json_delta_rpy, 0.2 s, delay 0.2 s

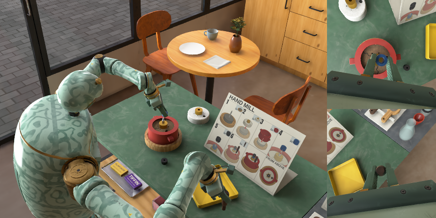R 579 -339 991, 54 -12 -83, -20 -98 1, 21. L 527 252 945, 43 -6 -90, -15 -99 -1, 26. Base. Camera 115 -1107 2034, 23 77 -60, 96 -29 0

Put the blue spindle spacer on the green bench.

{"right": {"grip": 0.00}, "left": {"position": {"x": 19.9, "y": -35.0, "z": -18.3}, "rotation": {"roll": 0.0, "pitch": -0.1, "yaw": -1.3}, "grip": 0.00}}
